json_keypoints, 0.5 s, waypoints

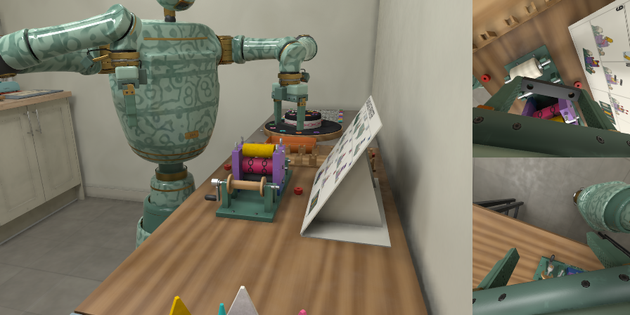R 363 -330 260, 0 0 -100, -90 43 0, 110. L 488 123 185, -1 1 -100, 99 -16 -1, 89. Base. Camera 1169 -742 424, -69 65 -30, 69 72 -3
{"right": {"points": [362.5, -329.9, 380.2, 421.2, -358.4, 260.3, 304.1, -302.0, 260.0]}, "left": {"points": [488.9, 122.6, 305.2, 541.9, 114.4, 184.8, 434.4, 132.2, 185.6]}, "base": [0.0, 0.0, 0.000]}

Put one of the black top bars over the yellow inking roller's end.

{"right": {"points": [362.5, -330.0, 380.2, 421.2, -358.4, 260.4, 304.1, -302.0, 260.1]}, "left": {"points": [530.0, 38.3, 310.4, 563.9, 0.5, 190.5, 496.6, 75.9, 190.3]}}
